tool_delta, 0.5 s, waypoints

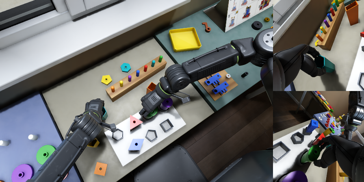R 87 679 188, -4 100 0, -79 -3 -61, 35, tips 6 19 103, 22 70 105, 5 62 104, -8 36 47, -18 35 42. L -117 697 182, 0 100 0, 3 0 -100, 37, tips 13 -15 104, 20 -64 105, 5 -64 105, -8 -34 51, -18 -33 46. Base. Camera 1535, 4 93 37, 100 -5 0

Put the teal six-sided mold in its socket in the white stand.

R501499496501500500535t507479501i499510500m500519501r500498506l501499505 L527537453500500524485t501480495i499509498m500509497r500500498l500499499
